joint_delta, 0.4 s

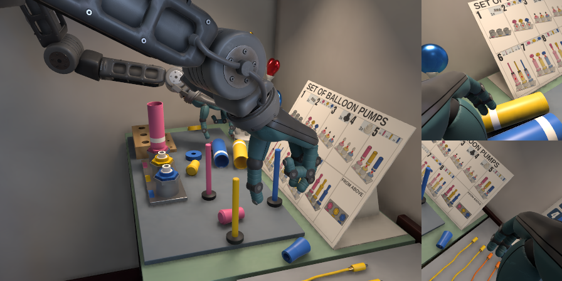R joints 54 90 -85 102 82 -23 0, 464 -488 1014, 0 -1 -100, 97 26 0, 59, tips 15 10 124, 24 84 125, 6 84 125, -10 40 66. L joints 9 16 -19 75 46 -34 -11, 567 150 849, 8 -37 -93, -96 21 -17, 61, tips 15 -9 124, 24 -86 126, 7 -85 125, -10 -40 66. Torso joints 532. Base. Camera 246 -913 1285, 25 89 -38, 96 -27 -1

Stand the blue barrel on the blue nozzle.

R500500500500500500500501t500500500r500500500 L523486475413574551422497t500498500i500502500m500501500r500500501 B500500500
